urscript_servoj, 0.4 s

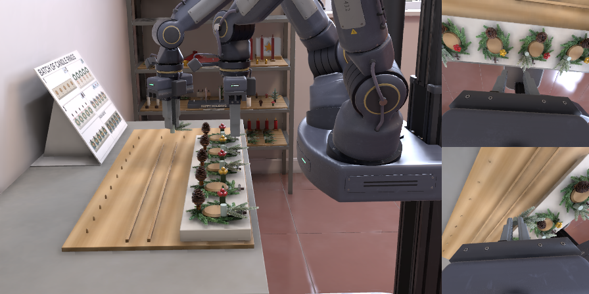R joints -40 48 -28 88 2 55 65, 498 -48 127, 0 -1 -100, -73 -69 0, 11. L joints 0 20 26 123 -34 54 49, 343 121 154, 0 0 -100, 0 -100 0, 34. Torso joints 452. Base. Camera 373 1280 459, 0 -96 -29, -100 0 -2
servoj([-0.7056, 0.8398, -0.4974, 1.5278, 0.0320, 0.9549, 1.1274]) # right
rq_move(230) # right
servoj([-0.0033, 0.3438, 0.4513, 2.1381, -0.5898, 0.9391, 0.8506]) # left
rq_move(175) # left
set_torso([0.452])
set_base([0.000, 0.000, 0.0000])

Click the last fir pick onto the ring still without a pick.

servoj([-0.9703, 0.9477, -0.5355, 1.5022, 0.1607, 0.9763, 1.6297]) # right
rq_move(237) # right
servoj([0.2563, 0.1132, 0.3648, 2.1835, -0.4914, 0.9515, 0.4120]) # left
set_base([0.000, 0.000, 0.0001])
